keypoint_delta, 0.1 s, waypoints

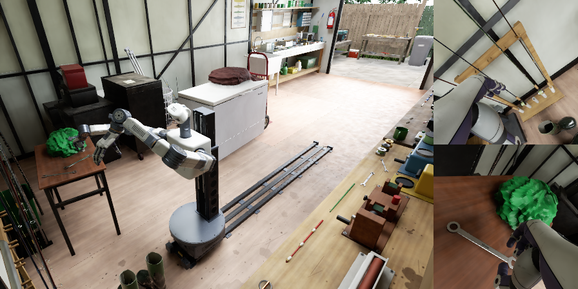R -1048 966 1673, -3 100 2, -85 -3 53, 17, tips 17 25 106, 17 70 108, 6 43 74, -10 40 66, -21 39 59. L -550 665 1087, 0 100 0, 73 0 68, 96, tips 15 12 123, 21 -106 124, 4 -106 125, -13 -107 122, -28 -104 102. Base. Camera 1792, 0 48 88, 100 1 0

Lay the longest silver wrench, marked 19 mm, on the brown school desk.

done
